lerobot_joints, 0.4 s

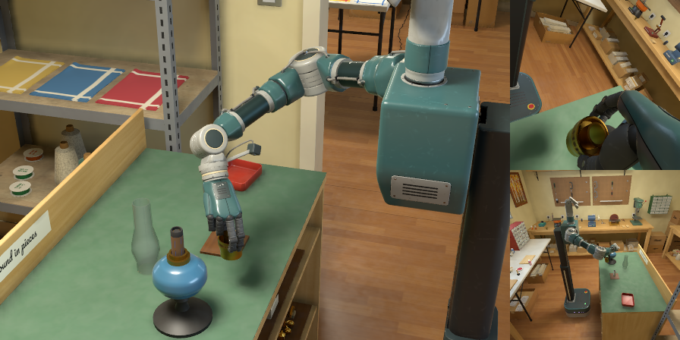R joints 74 37 -97 93 114 -64 -80, 440 -31 144, 0 -1 -100, -57 82 -1, 52, tips 15 13 124, 24 79 126, 6 80 125, -10 43 56, -22 42 51. Torso joints 871. Base. Camera -16 1262 1084, 26 -83 -49, -96 -29 -1
{"j1.pos": 74.3, "j2.pos": 37.4, "j3.pos": -97.1, "j4.pos": 93.0, "j5.pos": 113.7, "j6.pos": -63.6, "j7.pos": -80.3, "grip.pos": 54, "thumb_x.pos": 14.6, "thumb_y.pos": 12.6, "thumb_z.pos": 124.5, "index_x.pos": 23.7, "index_y.pos": 79.5, "index_z.pos": 125.5, "middle_x.pos": 5.8, "middle_y.pos": 79.6, "middle_z.pos": 125.4, "ring_x.pos": -10.2, "ring_y.pos": 42.6, "ring_z.pos": 55.6, "little_x.pos": -22.0, "little_y.pos": 41.9, "little_z.pos": 50.8, "t1.pos": 870.9, "forward.pos": 0.0, "left.pos": 0.0, "turn_left.pos": 0.0}

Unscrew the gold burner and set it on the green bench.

{"j1.pos": 67.9, "j2.pos": 43.6, "j3.pos": -100.8, "j4.pos": 95.8, "j5.pos": 108.1, "j6.pos": -48.5, "j7.pos": -72.7, "grip.pos": 38, "thumb_x.pos": 16.2, "thumb_y.pos": 33.6, "thumb_z.pos": 121.4, "index_x.pos": 22.6, "index_y.pos": 68.2, "index_z.pos": 124.2, "middle_x.pos": 5.8, "middle_y.pos": 68.9, "middle_z.pos": 123.2, "ring_x.pos": -10.5, "ring_y.pos": 42.1, "ring_z.pos": 56.2, "little_x.pos": -21.6, "little_y.pos": 41.9, "little_z.pos": 50.9, "t1.pos": 872.2, "forward.pos": -0.1, "left.pos": -0.2, "turn_left.pos": 0.0}
